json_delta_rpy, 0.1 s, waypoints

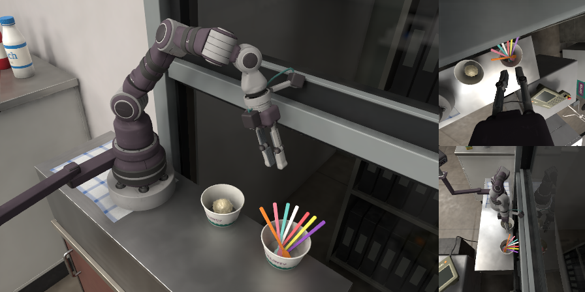R 338 67 233, 34 10 -94, 94 -7 33, 15. Camera 588 -374 609, -54 62 -58, 75 66 1

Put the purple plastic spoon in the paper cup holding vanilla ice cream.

{"arm": {"position": {"x": 57.4, "y": 21.3, "z": -63.9}, "rotation": {"roll": 20.6, "pitch": 3.0, "yaw": -12.2}}}
